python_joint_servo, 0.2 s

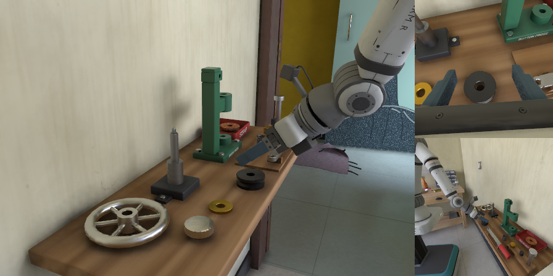R joints 23 27 125 119 31 32, 617 -131 66, 76 16 -63, 21 -98 0, 78. Torso joints 426. Camera 214 382 314, 68 -66 -32, -69 -72 0
arm.servo_j([0.408, 0.470, 2.178, 2.082, 0.542, 0.560])
arm.gripper.move(0.078)
torso.move(0.426)

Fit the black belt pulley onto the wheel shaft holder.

arm.servo_j([0.408, 0.484, 2.195, 2.118, 0.559, 0.514])
